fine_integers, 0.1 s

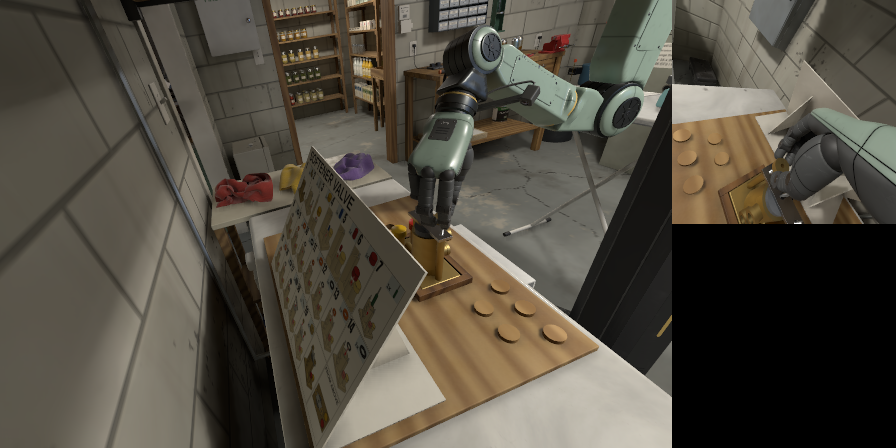R 443 284 179, 1 2 -100, 46 89 2, 19, tips 20 36 148, 30 73 149, 8 74 150, -13 51 68. Base. Camera 499 752 476, 24 -80 -55, -97 -20 -13
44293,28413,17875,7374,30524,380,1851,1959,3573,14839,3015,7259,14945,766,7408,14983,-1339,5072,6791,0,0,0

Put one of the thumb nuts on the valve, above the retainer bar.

44309,28518,17466,7370,30523,382,367,2081,4806,14493,2933,6741,14780,724,6671,14694,-1337,5076,6783,2,0,-3
